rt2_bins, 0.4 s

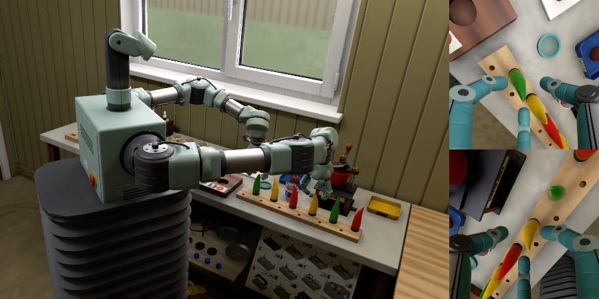R 697 -151 122, 23 13 -97, -85 -46 -26, 49, tips 0 -33 147, 29 17 147, -28 16 147. L 584 60 121, 23 12 -97, 85 46 26, 50, tips 0 33 147, 29 -17 147, -29 -17 146. Base. Camera -243 -956 809, 49 76 -42, 85 -51 7

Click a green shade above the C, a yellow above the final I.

0 128 129 91 128 128 128 193 128 134 128 124 125 128 134 125 128 128 128 91 129 127 126 189 128 122 128 124 130 128 133 131 128 128 128 128
